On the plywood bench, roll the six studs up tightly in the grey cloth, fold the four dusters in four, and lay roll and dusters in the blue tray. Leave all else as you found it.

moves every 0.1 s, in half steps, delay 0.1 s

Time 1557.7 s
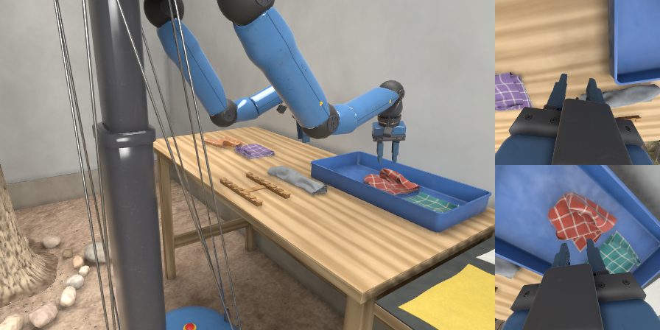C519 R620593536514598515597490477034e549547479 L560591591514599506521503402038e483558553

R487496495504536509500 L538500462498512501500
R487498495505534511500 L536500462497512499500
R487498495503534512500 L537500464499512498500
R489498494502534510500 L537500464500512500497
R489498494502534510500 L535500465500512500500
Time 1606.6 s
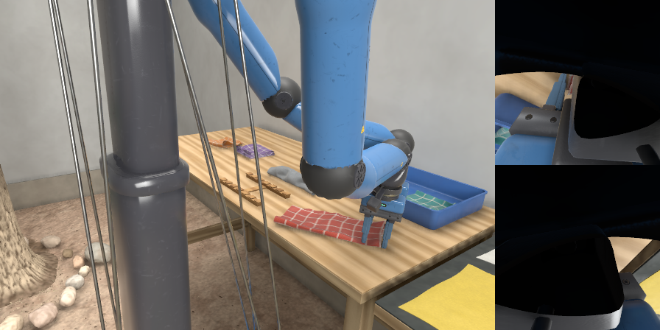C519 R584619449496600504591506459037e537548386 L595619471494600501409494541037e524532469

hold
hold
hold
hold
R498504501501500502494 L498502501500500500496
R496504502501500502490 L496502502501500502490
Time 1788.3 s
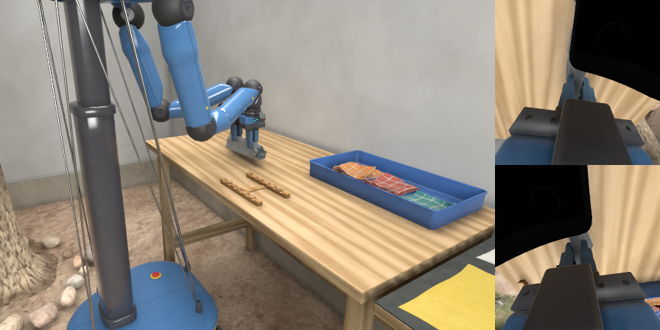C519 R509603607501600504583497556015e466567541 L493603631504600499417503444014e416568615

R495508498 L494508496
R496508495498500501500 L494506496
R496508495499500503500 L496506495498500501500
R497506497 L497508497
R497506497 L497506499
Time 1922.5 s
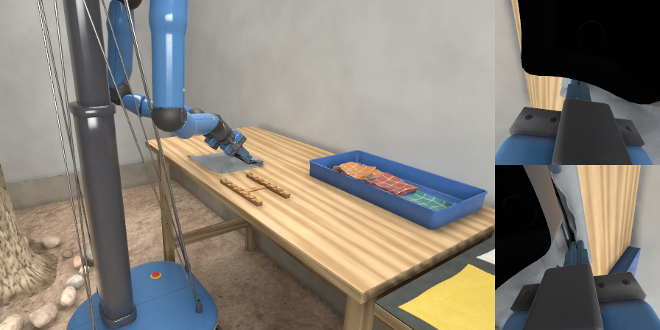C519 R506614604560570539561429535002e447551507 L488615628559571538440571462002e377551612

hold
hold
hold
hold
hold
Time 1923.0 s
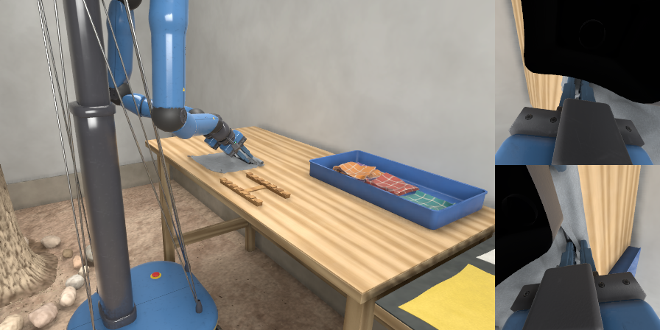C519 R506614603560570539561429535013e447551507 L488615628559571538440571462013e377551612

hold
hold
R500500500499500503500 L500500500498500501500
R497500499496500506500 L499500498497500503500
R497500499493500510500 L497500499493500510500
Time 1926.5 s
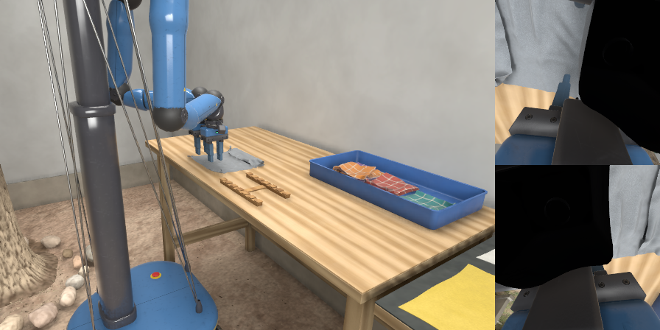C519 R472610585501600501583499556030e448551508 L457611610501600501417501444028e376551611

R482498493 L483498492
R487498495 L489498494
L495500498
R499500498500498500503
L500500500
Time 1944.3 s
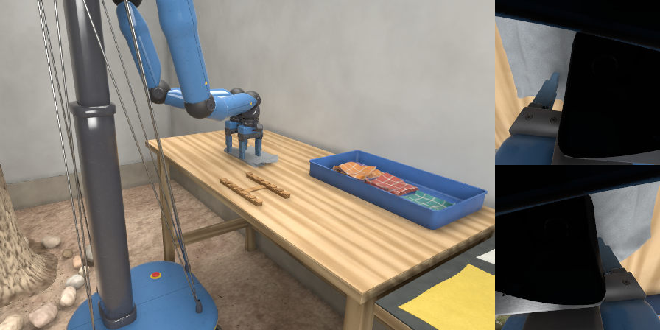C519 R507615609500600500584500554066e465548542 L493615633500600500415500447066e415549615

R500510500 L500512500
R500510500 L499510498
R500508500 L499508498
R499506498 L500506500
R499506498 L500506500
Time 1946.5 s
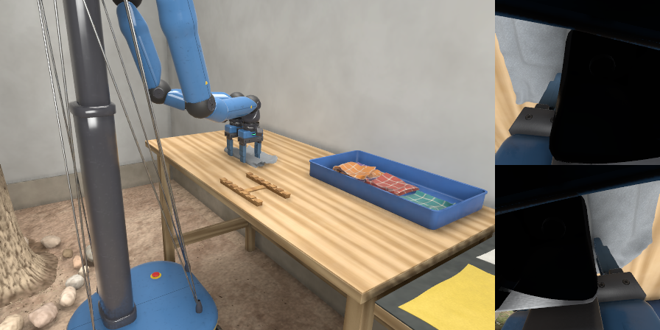C519 R507618609500600500584500554060e465548542 L493619633500600500416500447054e415549615

hold
hold
R497500499500500500494 L500500500500500500495
hold
hold
L500498500500500500507
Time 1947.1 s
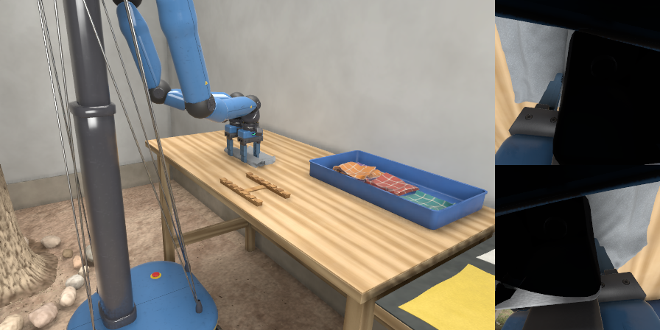C519 R507618609500600500584499554050e465548542 L493619633500600500416500446053e415549615

R500500500
hold
R500500500500500500495 L500500500500500500495
hold
hold
hold
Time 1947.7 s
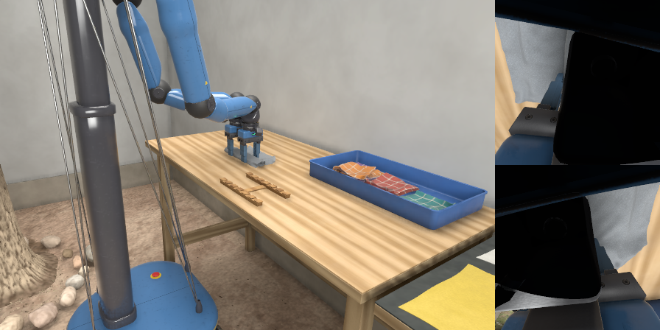C519 R507618609501600500585499553050e465548542 L493619633500600500416500446050e415549615

hold
hold
hold
R499500498500498500504 L500498500500500500494
hold
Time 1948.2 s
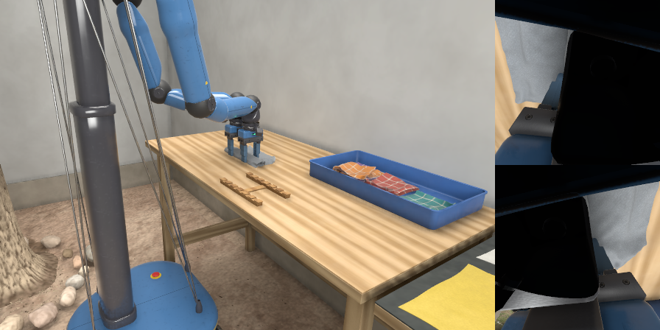C519 R507618610500600500585500553049e465548542 L493619633500600500416500446048e416549615

R497500499499500503507 L499500498500500500496
hold
R500500500500500500504 L500500500500500500496
L500498500
hold
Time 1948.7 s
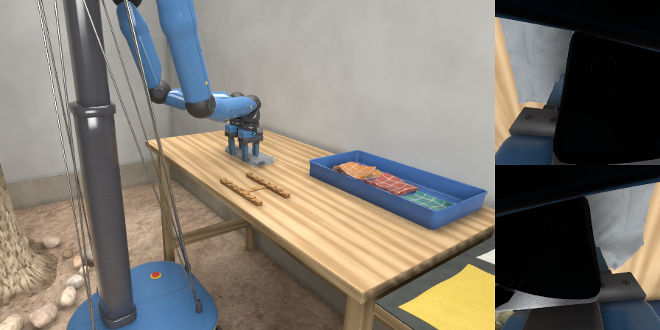C519 R507618609500600500584500554039e465548542 L493619633500600500416500446039e416549615

hold
R500498500500500500504 L500498500500500500494
hold
R500498500 L500498500
R500496500 L500496500
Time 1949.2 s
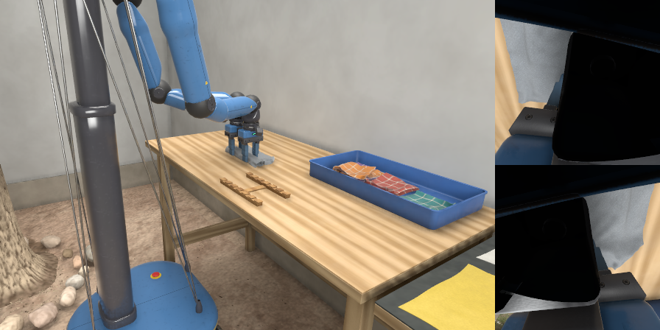C519 R507618609500600500585500553038e465548542 L493618633500600500416500446038e415549615

hold
R497494499 L500494500
hold
R500494500 L500494500
L500494500
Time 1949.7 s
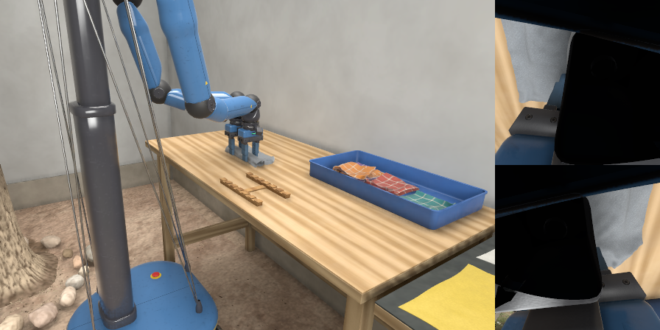C519 R507618609500600500585500553038e465548542 L493618633500600500416500446038e415549615

hold
R497494499
L497494499
hold
hold
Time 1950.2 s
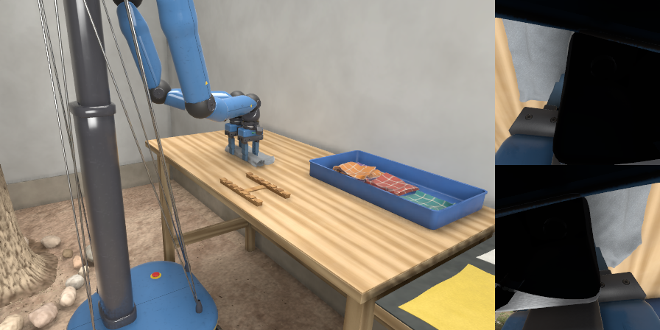C519 R507617610500600500585500553038e465548542 L493617633500600500416500446038e415549615

hold
hold
R500496500 L500496500
hold
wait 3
R499496498 L499494498
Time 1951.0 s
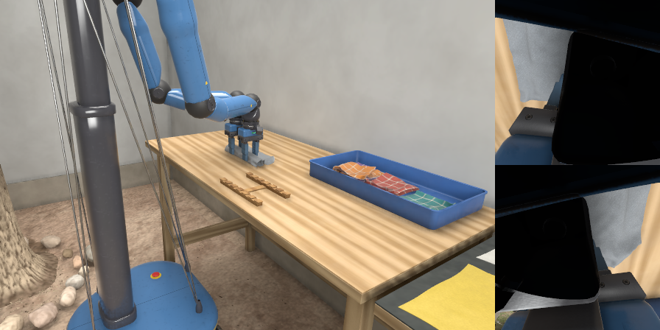C519 R507617610500600500584500554038e465548542 L493617633500600500416500446038e415549615

R499494498
R499492498 L499492498
R500492500 L500490500
R500490500 L500490500
R500488500 L498490501
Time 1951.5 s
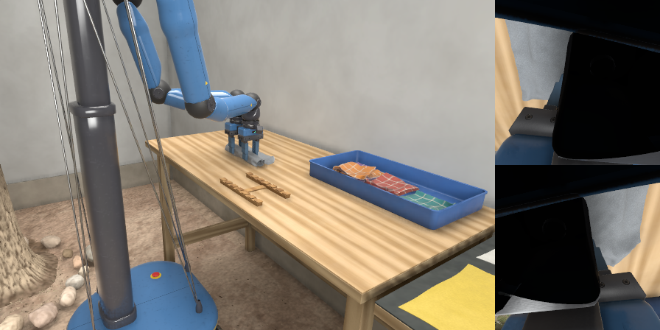C519 R507616609500600500584500554038e465548542 L493616633500600500416500446038e415549615

R497490499 L497486499500500500504
R497488499 L497486499
R499486498 L500486500
R500486500 L500486500
R500486500 L500484500
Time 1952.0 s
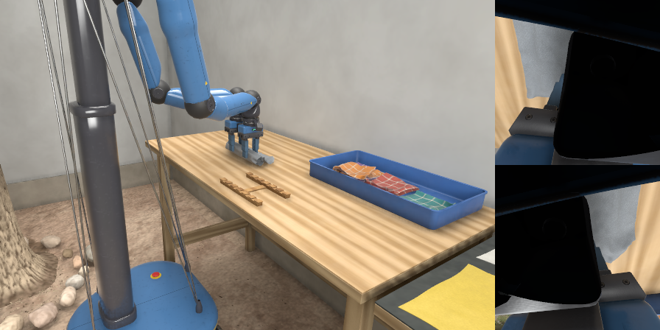C519 R507613609500600500584500553038e465548541 L493613633500600500416500446037e415549615

R500484500 L500482500
R500482500 L500480500
R502478499 L500480500501500497500
R503476501501500497500 L503476501
R503476501 L503474501
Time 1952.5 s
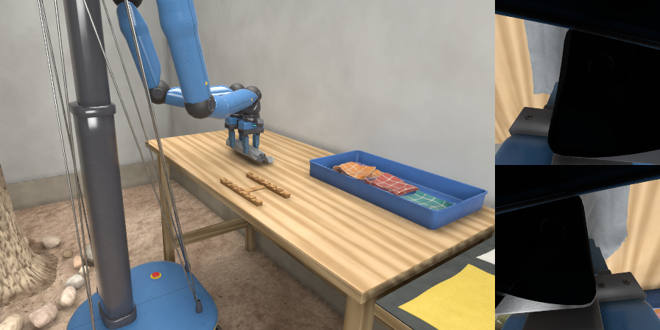C519 R508609610500600501584499554038e465548542 L493609633501600500416501446037e414549615

R503474501 L503474501
R503474501502500499500 L503472501501500497500
R503472503501500497500 L503472503
R503470503501500497500 L503472501501500497500
R503470503 L503472503
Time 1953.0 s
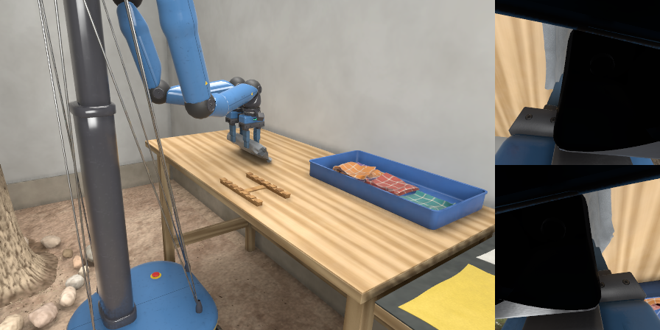C519 R509602610502600502584497554038e465548542 L494603634502600501416502446037e415549615

R503472501501500497500 L503472501501500497500
R503474503 L503474501
R503476501 L503476501502500499500
R503476503502500499500 L503478501502500499500
R503478501 L503480501501500497500
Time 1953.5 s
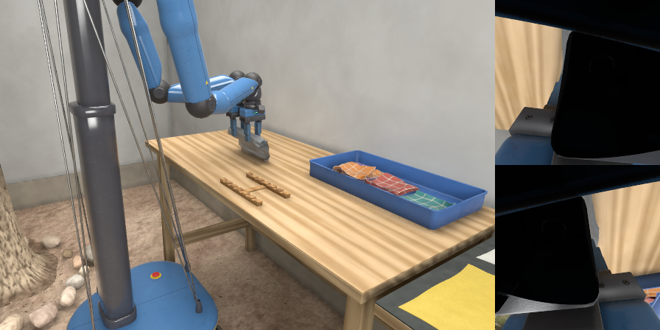C519 R510596611503600503584496554038e465548542 L495596634503600502416504446037e416549615

R503482501501500497500 L501482502
R501484502 L500484500
R500490500
hold
hold
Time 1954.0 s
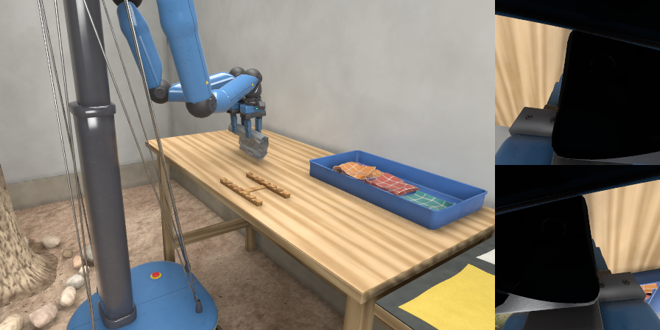C519 R510593611504600503584495554038e466548543 L496593634504600503416505446037e416549615

hold
hold
hold
hold
hold
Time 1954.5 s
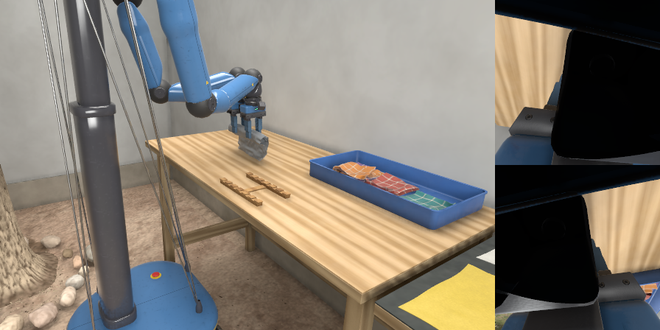C519 R510593611504600503584495554038e466548543 L496593634504600503416505446037e416549615

hold
hold
hold
hold
hold
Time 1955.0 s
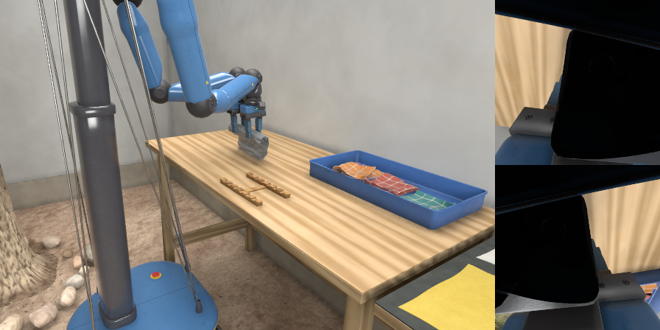C519 R510593611504600503584495554038e466548543 L496593634504600503416505446037e416549615

B500496500
B500489500
B500481500
B500474500
B500467500
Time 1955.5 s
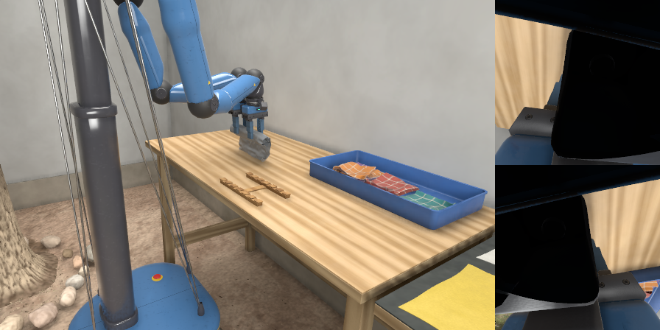C519 R513593607505600503584495554038e468548539 L498594630504600502416505446037e419549612

B500461501
B500456501
B500452500
B500447500
B500444501
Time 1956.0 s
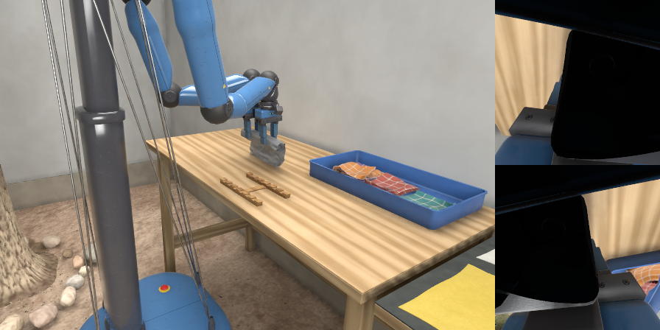C519 R526593587505600503584495554038e480548520 L511593610504600502416505446037e431549593

B500441501
B500440501
B500439501
B500439500
L498496501 B500440500
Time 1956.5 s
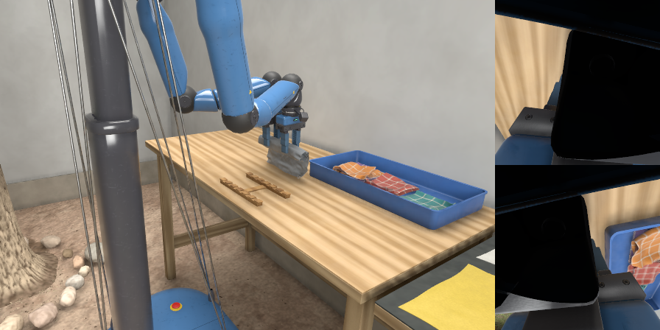C519 R544593559504600503584495554038e498548493 L529593582504600503416505446037e448549566

B500442501
B500445501
B500449500
B500454500
B500458501
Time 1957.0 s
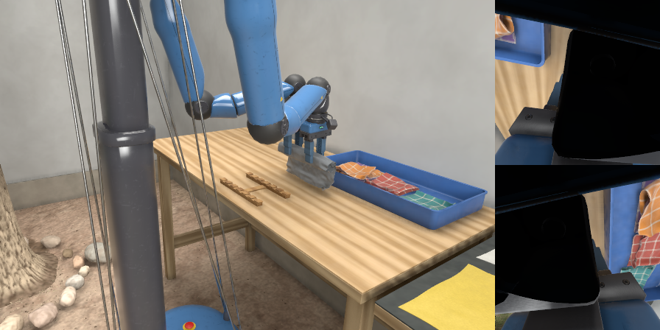C519 R561593533504600503584495554038e515548467 L546593556504600503416505446037e465549539

B500464501
B500471500
B500478500
B500484500
B500492500
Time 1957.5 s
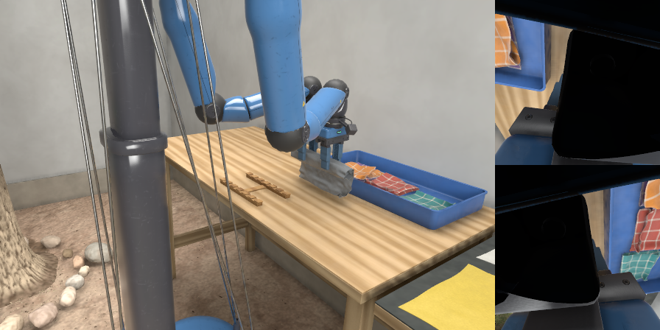C519 R570593519504600503584495554038e525548452 L555593542504600503416505446037e475549524

hold
hold
hold
hold
hold
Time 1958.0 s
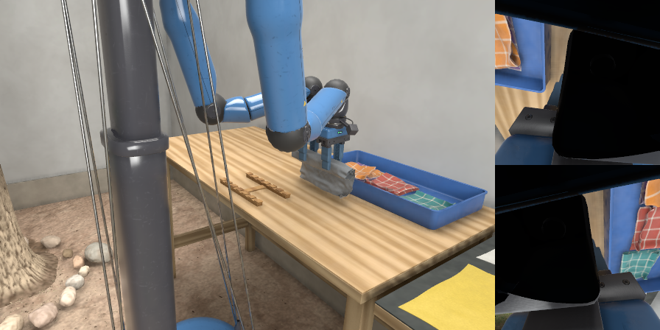C519 R570593519505600503584495554038e526548450 L555593542504600502416505446037e476549522

hold
R499498498
R498506501e500510500 L498506501e500510500
R498520501e500524500 L498520501e500524500
R498526501e500532500 L497526499e500532500
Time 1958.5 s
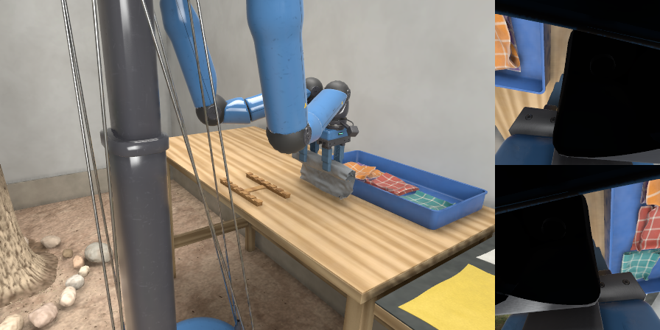C519 R570595519504600503584494554035e526549450 L556595542504600503416505446036e476550522

R499520498500500500494e500524500 L499520498500500500494e500524500
R502496499e500496500 L500496500e500496500
hold
R498496501500500500494 L500496500
L497502499500500500494
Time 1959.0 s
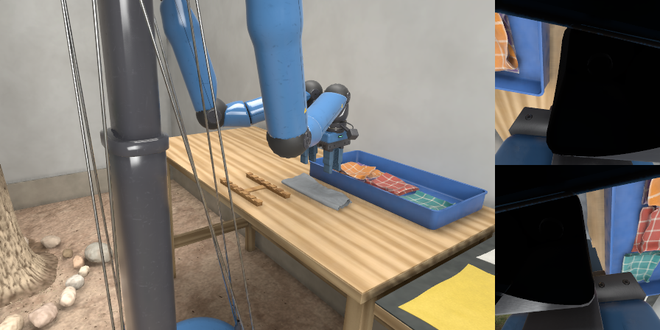C519 R571597519504600503584494554021e527551450 L555597542504600502416505446026e477552522

R500498500500500500494
L500500500500500500494
R500500500500500500495
L500500500500500500495
R499500498500500500497 L500498500
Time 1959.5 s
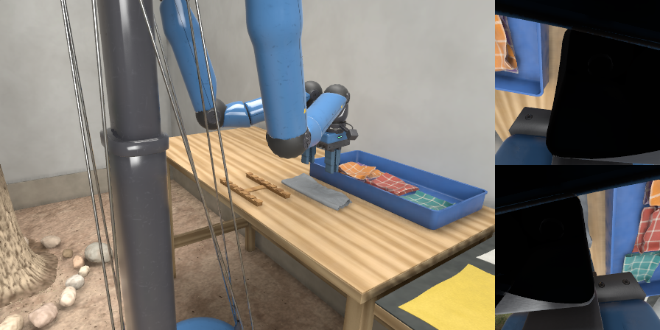C519 R570597519504600503584495554010e527552450 L555597542504600502416505446008e476553522

L500498500500500500497
R500498500500500500497
R507498501 L506500499
R513500501 L513500501
R518500501499500503500 L519500503499500503500
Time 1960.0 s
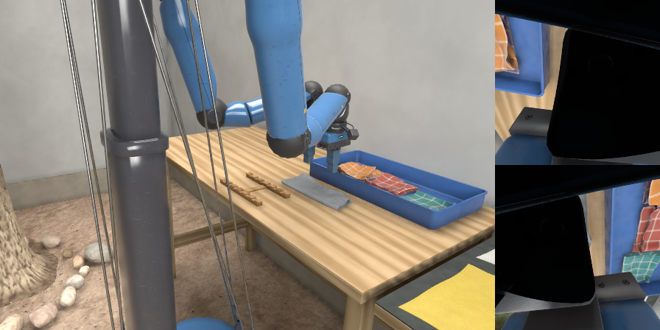C519 R571597519504600503584495554000e527551450 L556597542504600502416505446000e477552522

R521500502 L523498503
R526500504499500503500 L526498504499500503500
R528498505499500503500 L528500503497500503500
R527498506497500503500 L527500506
R527498508 L526498508498500501500
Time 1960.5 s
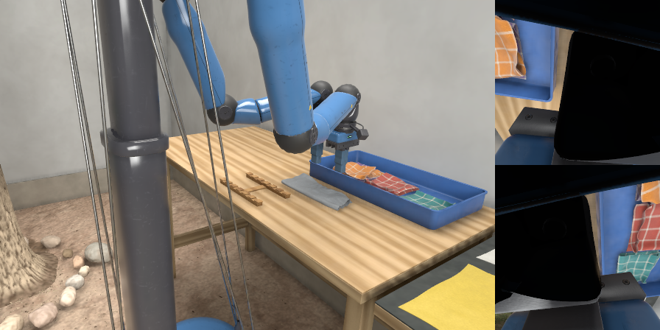C519 R578597520502600502584498554000e531550454 L563597543501600501416501446000e485550524

R526500508498500501500 L526498510499500503500
R524500509498500501500 L525500511499500503500
R523500512499500503500 L523500512
R522498515499500503500 L521500513498500501500
R520498515 L521500513499500503500
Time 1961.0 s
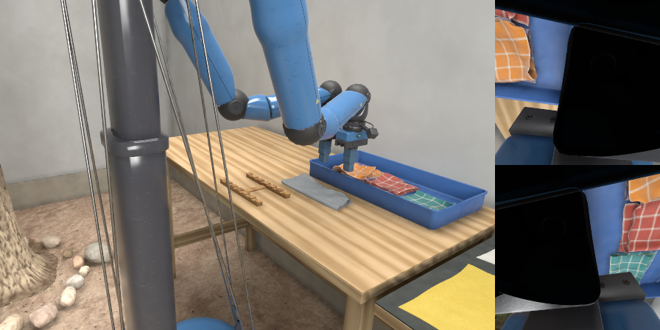C519 R585597523499600500584501554000e537546459 L570597546499600500416499446000e492546526

R522500515498500501500 L522500515499500503500
R521500513 L522500515
R521500513499500503500 L521500513498500501500
R521502513 L521500513498500501500
R521502513 L519502514
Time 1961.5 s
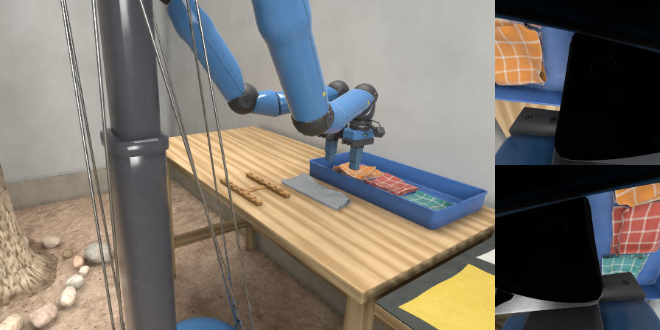C519 R591597527497600499584503554000e542542464 L576597550497600498416497446000e500542529

R517502510498500501500 L516504511499500503500
R516504511 L517504510
R516506511501500502500 L517506510
R516506511 L515506509
R512508508 L512508508500500500500
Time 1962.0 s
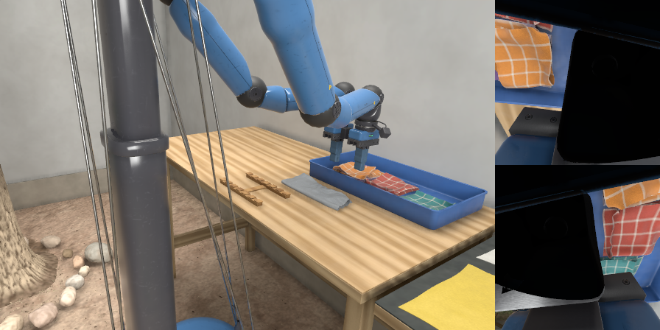C519 R596599530496600498584504554000e547538469 L581599553496600497416495446000e506537532

R509510505498500501500 L509510505498500501500
R506512504 L504512505
R503510503 L503510503501500502500
R501512502499500503500 L501512502499500503500
R500514500 L503514501
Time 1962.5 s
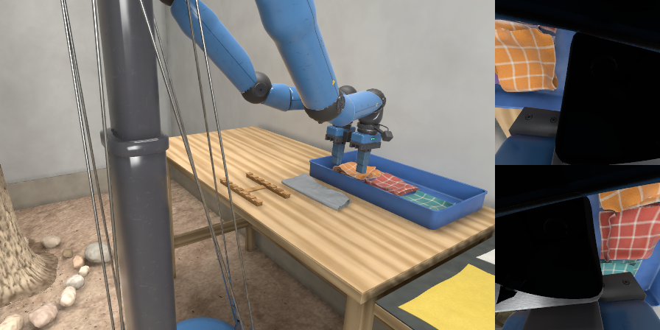C519 R598602531495600497584506554000e549535472 L583602554495600497416494446000e510534533

R503514501 L503514501
R503514501 L503514501
R503512501 L501514502
R503514501 L501514502
R503514501 L501514502
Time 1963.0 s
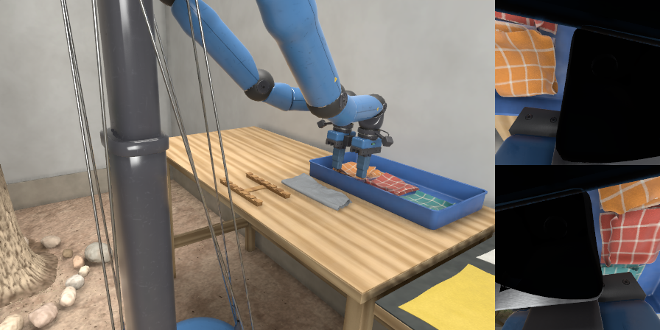C519 R598606532494600497584507554000e551533473 L584606555494600496416493446000e512532534

R501514502501500497500 L503512501502500499500
R502512504 L503512501
R501512502 L503512501501500497500
R503510501501500497500 L503510501
R503510501 L501510502
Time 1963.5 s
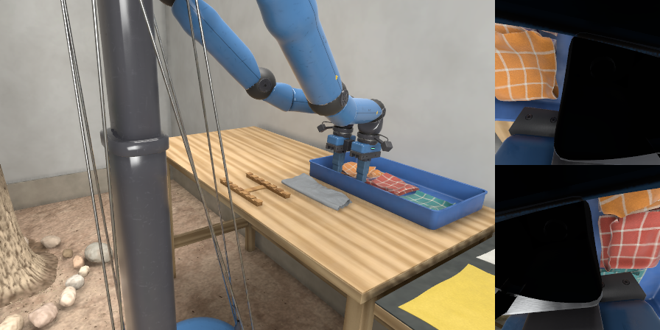C519 R599610532496600497584505554000e552531474 L584610555496600497416495446000e513531535

R503508503 L503508503501500497500
R503506503502500499500 L503508503
R503508501 L503508501
R503508501 L503506501
R503504501 L503504501502500499500
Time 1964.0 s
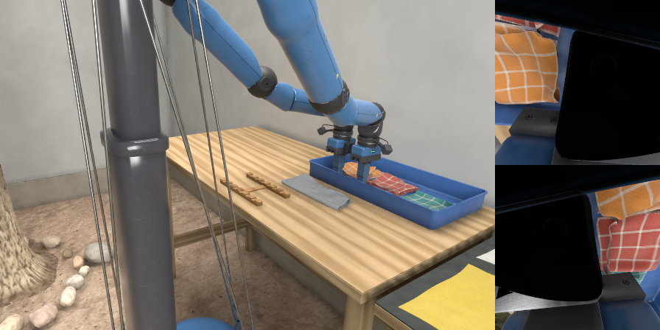C519 R600612533497600498584504554000e553531475 L585613556497600497416496446000e514530535

R503502501 L503502501
R500500500501500497500
hold
hold
R500500500
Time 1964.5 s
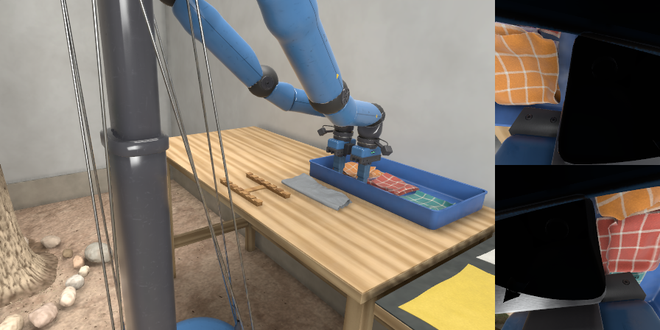C519 R600613533498600499584503555000e553530475 L585613556497600498416496446000e515529535

hold
hold
R500490500 L500492500
R500482500500500500510 L500482500500500500507
R500476500500500500507 L500474500501500497500
R499470498500500500508 L497470499501500497509
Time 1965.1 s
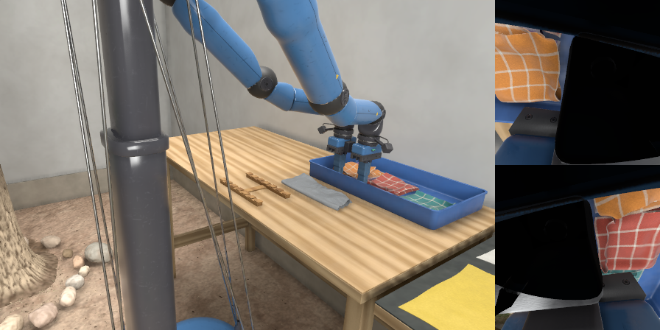C519 R600611533498600499584503555000e552531475 L586611556497600498416496446000e514530535

R499466498502500499500 L497468499
R500466500 L500464500502500499503
R500466500499500498506 L500466500
R500466500499500498510 L500466500501500497505
R500470500 L500470500
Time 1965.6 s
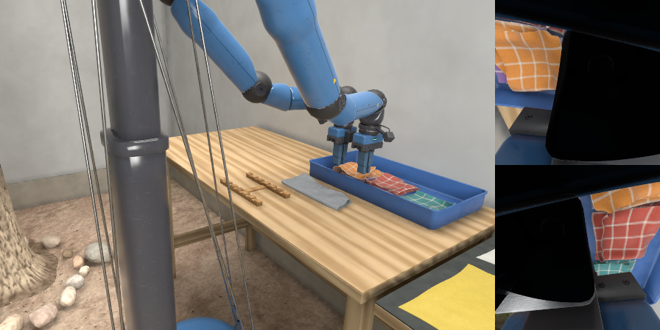C519 R600601533499600499584501555015e550534472 L585601556499600499416499446015e510534534

R500474500502500499504 L498474501500500500504
R498482501 L500480500500500500500
R497488499500500500507 L500488500500500500505
R494494492501500502500 L495494498500500500500
R487498486503500503508 L492498497500500500507
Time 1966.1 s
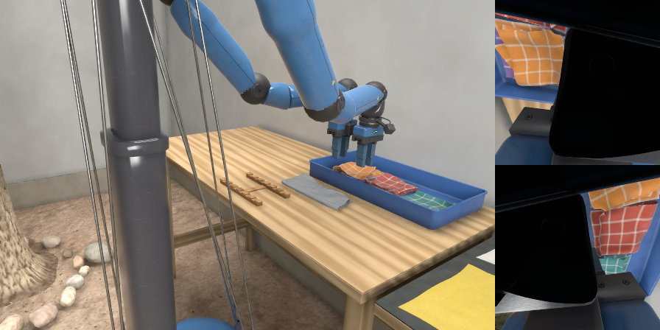C519 R600596533499600500584500555027e549535471 L585596556500600500416500446025e509535533

R478500475506500504500 L485500496
R469500463509500505510 L477498493500500500508
R462500453510500507500 L468498492
R458498449512500508510 L465498489500500500508
R457500447513500510500 L460500489
